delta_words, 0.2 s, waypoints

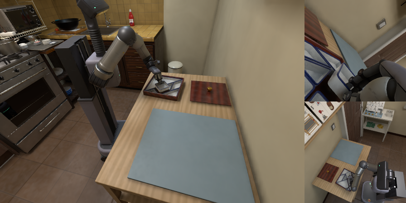R 24 511 783, 19 91 -38, 41 -43 -81, 0, tips 12 32 104, 20 45 105, 5 45 105, -9 36 46. Base. Camera 577, -3 66 75, 100 5 0

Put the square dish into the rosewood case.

R right 1 down 19 near 1 tipaway 7 ccw 1 tipleft 3t500511496i498494498m499493497r500499501 B500500500
